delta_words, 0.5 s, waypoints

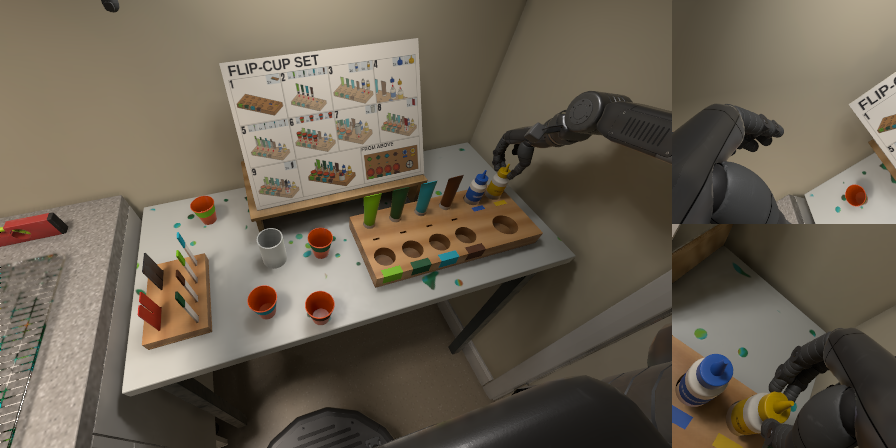R 410 492 574, 2 100 -4, -33 4 94, 20, tips 15 28 124, 24 64 125, 6 63 125, -10 43 56, -22 42 51. L -262 104 455, 0 100 0, 29 0 -96, 96, tips 15 12 123, 21 -106 124, 4 -106 125, -13 -107 122, -28 -104 102. Base. Head -17 50. Camera 617, 0 77 64, 100 0 0

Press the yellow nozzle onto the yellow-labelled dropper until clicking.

R down 13 near 1 tipaway 0 close 15t502524492i498489496m499488494r500500500l500500500 L near 1 B500500500 E500500
